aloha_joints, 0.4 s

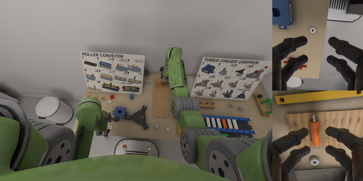R joints -4 18 33 47 139 121 -34, 590 -165 83, -1 0 -100, -100 6 1, 27, tips 18 -22 146, 18 21 147, -18 21 147, -18 -21 146. L joints -7 -62 47 129 63 -152 74, 217 180 161, 0 0 -100, -100 -6 0, 33, tips 18 25 146, 18 -25 147, -18 -25 147, -18 25 147. Torso joints 765. Base. Camera 97 6 813, 47 4 -88, 8 -100 0
[-0.130, -1.082, 0.822, 2.254, 1.106, -2.651, 1.295, 0.27, 0.018, 0.025, 0.146, 0.018, -0.025, 0.147, -0.018, -0.025, 0.147, -0.018, 0.025, 0.147, -0.061, 0.310, 0.570, 0.821, 2.420, 2.111, -0.602, 0.21, 0.018, -0.022, 0.146, 0.018, 0.021, 0.147, -0.018, 0.021, 0.147, -0.018, -0.021, 0.146, 0.765, 0.000, 0.000, 0.000]

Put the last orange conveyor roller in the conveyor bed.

[-0.128, -1.082, 0.822, 2.254, 1.107, -2.651, 1.293, 0.26, 0.018, 0.024, 0.146, 0.018, -0.025, 0.146, -0.018, -0.025, 0.146, -0.018, 0.025, 0.146, -0.084, 0.347, 0.516, 0.802, 2.460, 2.035, -0.568, 0.21, 0.018, -0.021, 0.146, 0.018, 0.020, 0.147, -0.018, 0.021, 0.147, -0.018, -0.021, 0.146, 0.765, 0.000, 0.000, 0.000]
